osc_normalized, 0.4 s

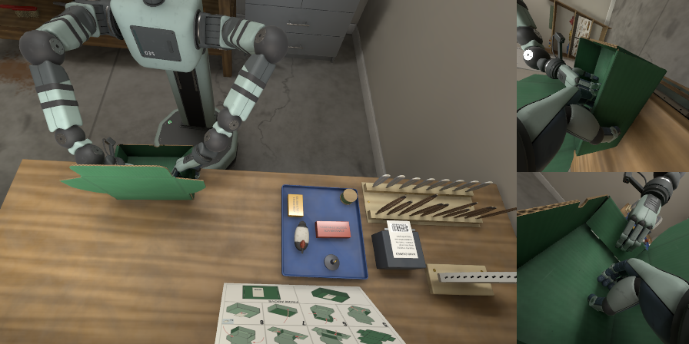R 551 18 834, 0 1 -100, 3 100 1, 27, tips 14 22 103, 17 62 104, 4 63 104, -10 66 102. L 533 161 862, 36 1 -93, -11 99 -4, 37, tips 13 -16 104, 17 -66 105, 4 -64 104, -10 -61 102. Base. Camera 857 367 1687, -41 3 -91, -9 99 7

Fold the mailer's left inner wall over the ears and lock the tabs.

[0.000, 0.000, 0.000, 0.000, 0.000, 0.000, 0.05, 0.000, 0.000, 0.000, 0.000, 0.000, 0.000, 0.000, 0.000, 0.000, 0.000, 0.000, 0.000, 0.033, 0.042, -0.064, 0.037, -0.273, -0.004, 0.58, -0.002, -0.053, -0.009, 0.002, 0.039, -0.007, 0.000, 0.037, -0.003, 0.000, 0.026, 0.000, 0.000, 0.000, 0.000]
